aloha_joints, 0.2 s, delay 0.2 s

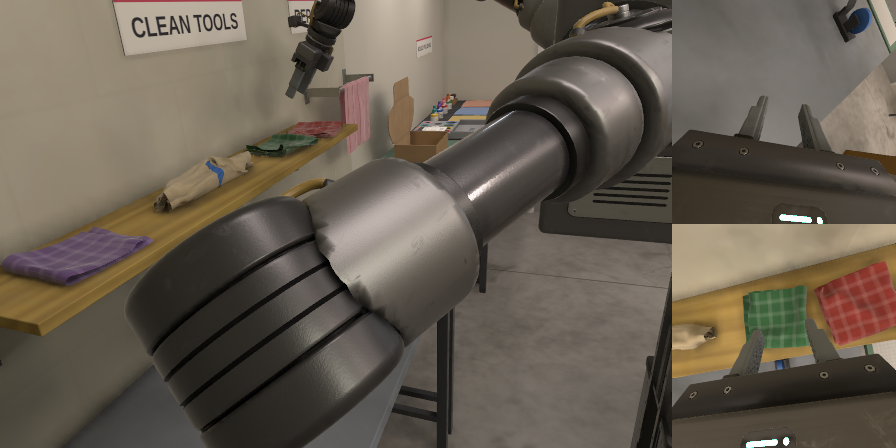R joints 124 36 -122 82 -58 5 -43, 707 -347 480, 54 1 -84, 1 -100 0, 54. L joints 75 65 -121 107 -6 7 -95, 473 288 153, 33 -67 -66, -68 -66 33, 41. Torso joints 940. Base. Camera 128 759 637, 38 -84 -38, -92 -38 -8
[1.310, 1.135, -2.105, 1.866, -0.108, 0.121, -1.659, 0.37, 2.157, 0.632, -2.132, 1.439, -1.019, 0.086, -0.755, 0.49, 0.940, 0.000, 0.000, 0.000]

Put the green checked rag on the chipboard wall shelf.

[1.335, 1.159, -2.098, 1.933, -0.136, 0.076, -1.653, 0.52, 2.222, 0.716, -2.110, 1.616, -1.085, 0.054, -0.689, 0.65, 0.940, 0.000, 0.000, 0.000]
